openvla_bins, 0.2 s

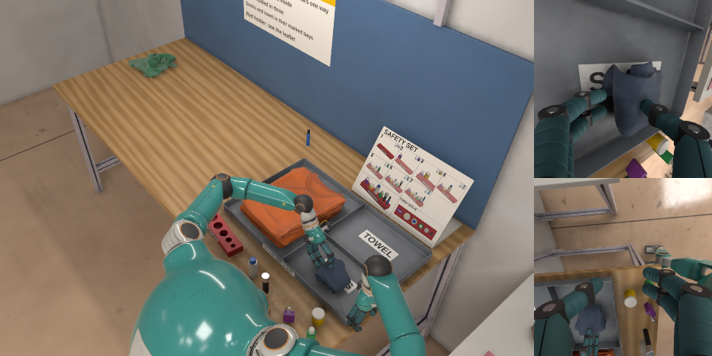R 282 404 1447, -1 73 68, -79 41 -45, 50, tips 0 -34 146, 12 33 147, -12 32 147. L 207 304 1793, 35 91 23, 50 2 -86, 42, tips 0 30 146, 12 -28 147, -12 -28 146. Base. Camera 1488, -1 -74 -68

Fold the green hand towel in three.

128 128 128 128 128 128 102 128 128 128 128 128 128 128 128 128 124 122 129 128 128 128 97 128 129 128 128 127 128 128 127 128 128 128 128
